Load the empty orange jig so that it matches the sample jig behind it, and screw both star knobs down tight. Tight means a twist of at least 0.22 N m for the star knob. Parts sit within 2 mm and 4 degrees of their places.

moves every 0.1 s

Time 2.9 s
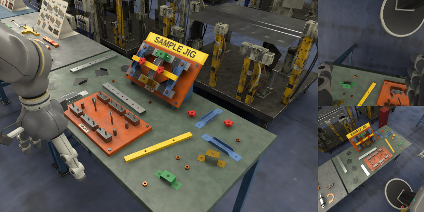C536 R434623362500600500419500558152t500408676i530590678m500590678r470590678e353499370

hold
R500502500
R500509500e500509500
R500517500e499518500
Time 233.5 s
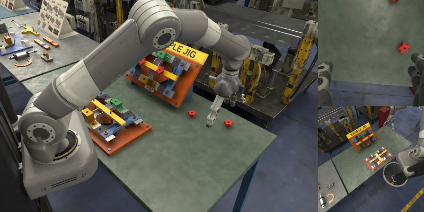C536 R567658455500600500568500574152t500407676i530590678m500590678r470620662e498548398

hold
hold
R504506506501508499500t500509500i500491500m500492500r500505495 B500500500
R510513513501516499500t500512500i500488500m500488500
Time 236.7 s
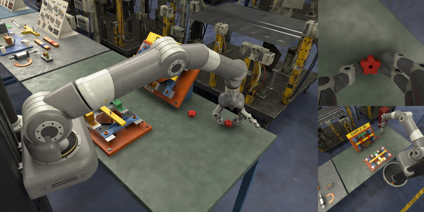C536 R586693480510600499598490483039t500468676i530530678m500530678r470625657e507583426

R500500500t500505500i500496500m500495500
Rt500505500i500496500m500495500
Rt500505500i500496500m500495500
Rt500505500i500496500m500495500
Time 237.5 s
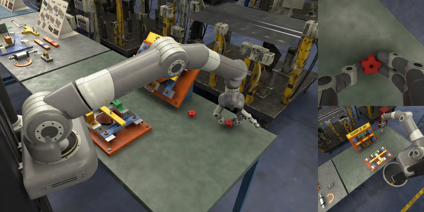C536 R586693480510600499598490483031t500472676i530520678m500526678r470625657e507583427

R500499500i500495500
R500496500i500495500
R499491500t500499500i500494500
R495485500500497500500i500494500e498486494
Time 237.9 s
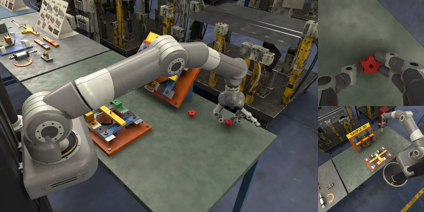C536 R585690480510600499598490484031t500471676i530515679m500525678r470625657e507582426

R488480499500493500500i500494499e496477491
R474479499500485500500t500505499i500496498m500497499r500499501e491463487
R461478499500478500500t500515496i500491496m500490497r500495504e486454483
R450479499500472500500t500523492i500485493m500484495r500493506e483453481
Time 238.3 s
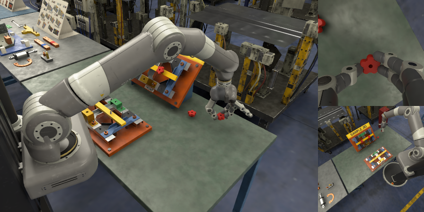C536 R572681480511599501599489510027t500473675i530512678m500523677r470622660e503567421

R443482498499467500500t500523491i500483492m500484495r500492506e481456479
R440485499499465501500t500523491i500482492m500482494r500492506
R439486498499465501500r500492506
R439487498500464501500r500492505
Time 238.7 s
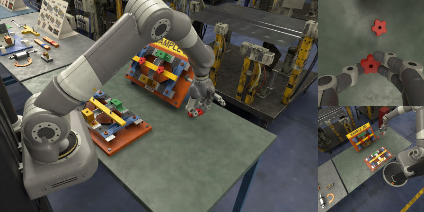C536 R546675478510599506580489559026t500474675i530512678m500523677r470612667e494548411

R438487499500464501500r500492505
R438488499499464502500r500492505
R439489500499464502500r500492505
R439491501500464501500r500492505e487484485
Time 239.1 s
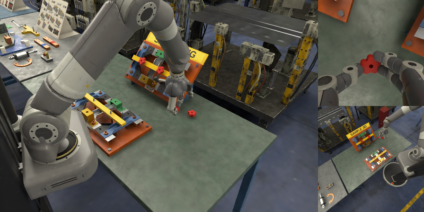C536 R519669478505599510537489592026t500474675i530512678m500523677r470602673e485537404

R439492501500464501500e488487487
R439492502499464501500e489489491
R438493503499464501500e490492494
R438494503499463502500e492494496
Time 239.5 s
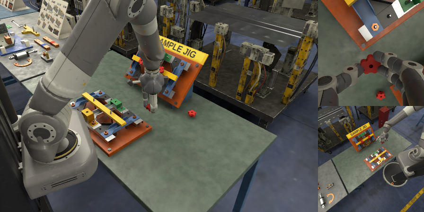C536 R491666478500599510482490598026t500474675i530512678m500523677r470598676e479531400

R438495503499463502500e493496499
R438495504500463501500e495497502
R438495504500463501500
R440496504500464501500
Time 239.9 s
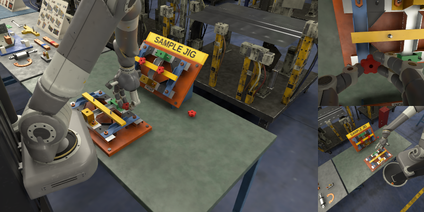C536 R464664478494600508432491573026t500474675i530512678m500523677r470598676e475528400

R445498504500467501500
R459502503499475501500
R474507502499484501500
R487506502500492501500
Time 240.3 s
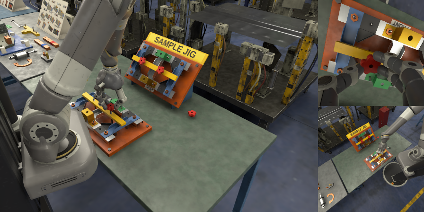C536 R448666479492600504412491546026t500474675i530512678m500523677r470598676e475530406

R496502501t500521492i500483493m500483494r500500499
Rt500519493i500485493m500485495
Rt500515495i500488495m500487496r500499500
Rr500497501
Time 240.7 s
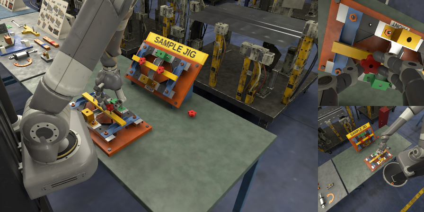C536 R447666479492600504412491546026t500474675i530512678m500523677r470597675e476530407

R500500500
R500500500500500501500
R501501500501500502500
R501503500502500503500
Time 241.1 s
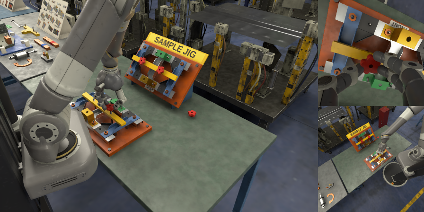C536 R447666479490599505412488546027t500473675i530512678m500523677r470595676e477531406

R501506500
R500507500501500501500
R500509501
R500508500
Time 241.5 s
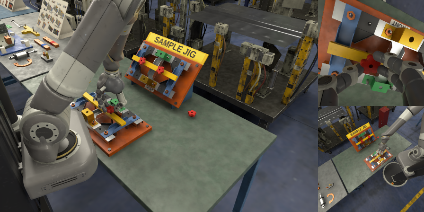C536 R447670479488599507412486545026t500473675i530512678m500523677r470595676e479533407

hold
hold
hold
R501500499500521500500
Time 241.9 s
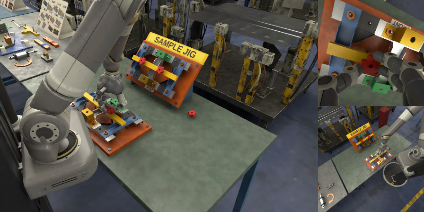C536 R448670479488599507414486549027t500473675i530512678m500523677r470595676e479533408

R502500498499542501500
R501500497499548501500t500518493i500486494m500485495
R501500496500547500500t500520492i500485493m500484494
R500500496500546500500t500523491i500483493m500482494
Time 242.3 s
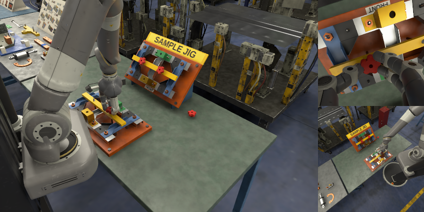C536 R449670478495599513468486594026t500474675i530512678m500523677r470595676e466525409

R499500496500545500500e467487507
R499500497500545500500e469490508
R498500497500544500500
R498500497500543500500
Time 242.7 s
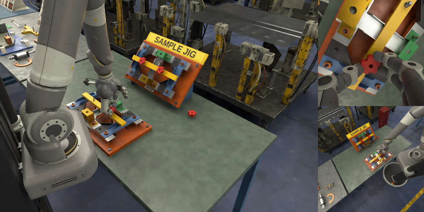C536 R449670476504599513534486593026t500474675i530512678m500523677r470595676e451520412

R498500497499544500500
R497500498499545500500
R497500498500545500500
R496500499500546500500
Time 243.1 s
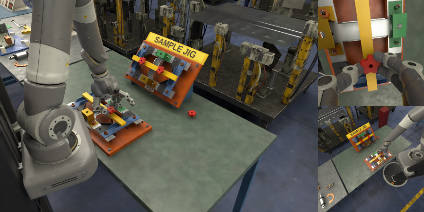C536 R448670475511599507585486550026t500474675i530512678m500523677r470595676e442519416

R496500500500549500500
R496500500500551500500
R496500501500553500500e497504512
R496500502499554500500
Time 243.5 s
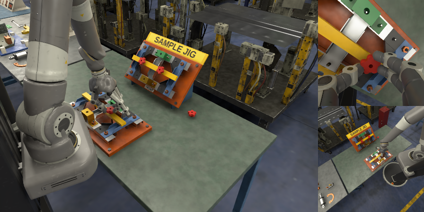C536 R446671475513599497596486474026t500474675i530512678m500523677r470595676e438520421

R496500503500554500500
R497500503500554500500
R498500504500553500500
R499500504500553500500
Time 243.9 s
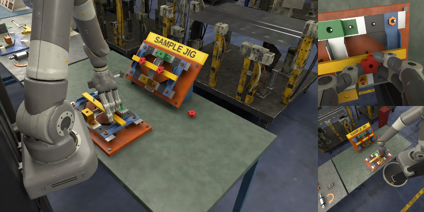C536 R444671476507599487546486413026t500474675i530512678m500523677r470595676e437522426

R499500504500551500500
R500500503500540500500
R501500502501527500500
R501500501501520500500
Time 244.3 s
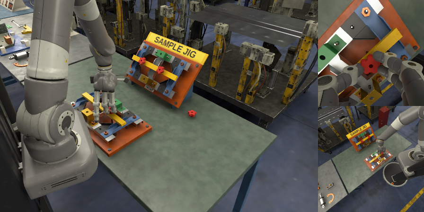C536 R444671478499599486493486401026t500474675i530512678m500523677r470595676e437523428

R500500501500519500500
R500500501500520500500e492501503
R501500501500520500500e481501506
R501500501500520499500e474501508
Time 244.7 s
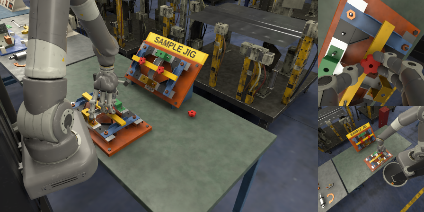C536 R444671478495599487464486408026t500474675i530512678m500523677r470595676e433524429

R501500501500521499500e472502508
R501500500500521500500e471504508
R501500500500521500500e471505509
R501501500500522499500e469507510
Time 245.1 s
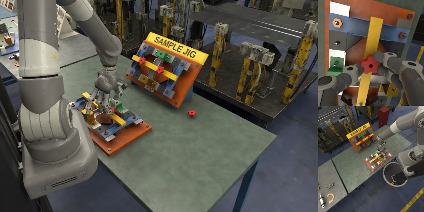C536 R445671479491599489436486425026t500474675i530512678m500523677r470595676e421525433

R501501500500525499500e464510512
R502501500500526500500e460514514
R502501500500526500500e458519515
R501500500500519499500e467516511
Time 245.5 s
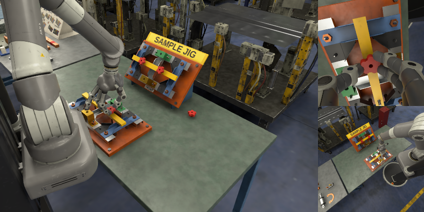C536 R445671479488599494412486454026t500474675i530512678m500523677r470595676e404531438

R500500500500509499500
hold
hold
Rt500516495i500488495m500487496
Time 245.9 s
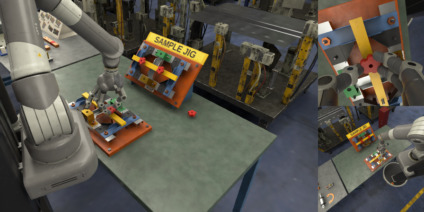C536 R446671479488599494410486458026t500474675i530512678m500523677r470595676e400532439

Rt500505499i500496499m500496499
Rt500499500i500501500m500501500
R500501500t500498500i500502500m500502500
Rt500497500i500503500m500503500
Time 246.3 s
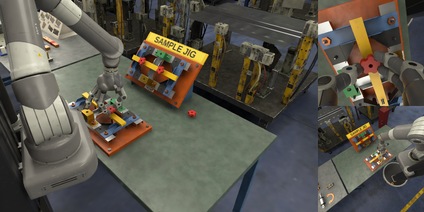C536 R446671479488599494410486458030t500471676i530514679m500525677r470595676e400532439

Rt500496500i500505500m500504500r500502499
Rt500487500i500522499m500512500r500515492
Ri500525499m500509501r500517491
Rt500494500i500521499r500516490
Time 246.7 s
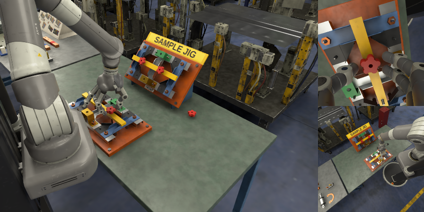C536 R445671479488599494410486458051t500461676i530534678m500535678r470609669e400532439

Rt500501500i500507500r500515490
R500499499500495500500t500502500i500499500r500512491
R498497499500475500500r500509493
R497496498500455500500
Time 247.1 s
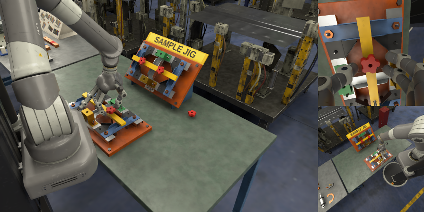C536 R445670479490599491424486436050t500462676i530537678m500535678r470622660e401531438

R497497497500446500500r500504496
R497499497499445500500r500502498
R498500497499446500500r500502498
R499500496500446500500
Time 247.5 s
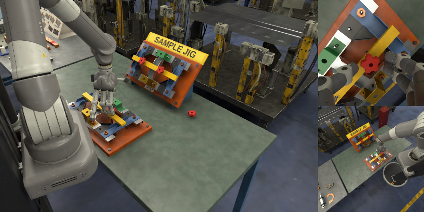C536 R444670478500599486498486401050t500462676i530536678m500535678r470622659e405528434

R500500495500446500500
R500500495500447500500
R501500496500446500500
R502500496500446500500
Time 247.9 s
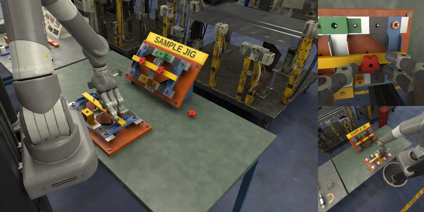C536 R445670476510599491572486432050t500462676i530536678m500535678r470623659e410524429

R503499496500446500500
R504499498500446500500
R504500499500446500500
R504500499500447500500
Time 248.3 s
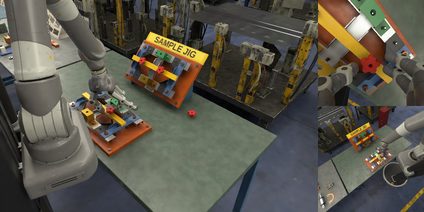C536 R447670475514599501599486508050t500462676i530536678m500535678r470623659e417520422

R504500499500451500500
R504500500500454500500
R503500501500457500500
R503499502500460501500
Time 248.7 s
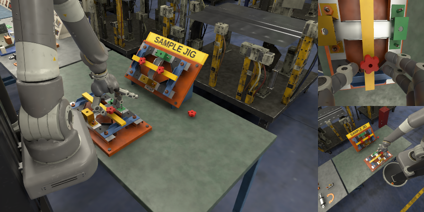C536 R448670476510599510571486569050t500462676i530536678m500535678r470623659e424518418

R503499501500461501500
R502500502500462500500
R501500502500462500500
R501500503500462501500
